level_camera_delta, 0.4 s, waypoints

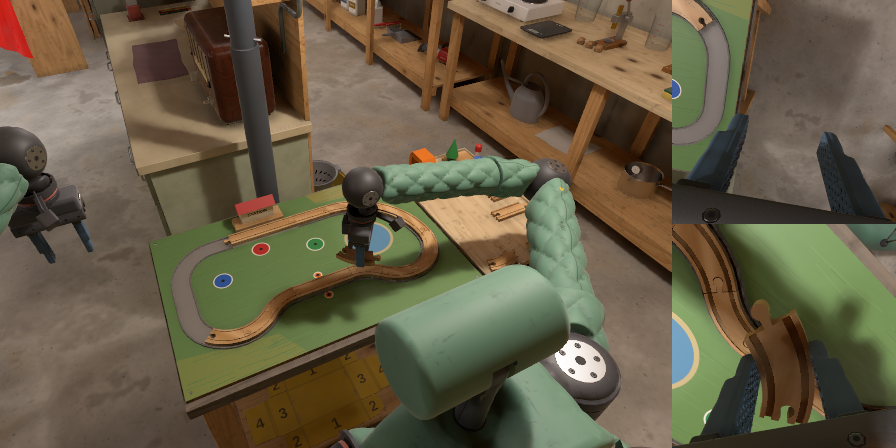R 48 816 767, 1 100 0, -19 0 -98, 39. L -502 601 587, 0 100 0, -91 0 -42, 54. Base. Camera 965, -1 68 73, 100 2 0

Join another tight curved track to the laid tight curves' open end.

R356500454500517501486 L500500500 B500500500
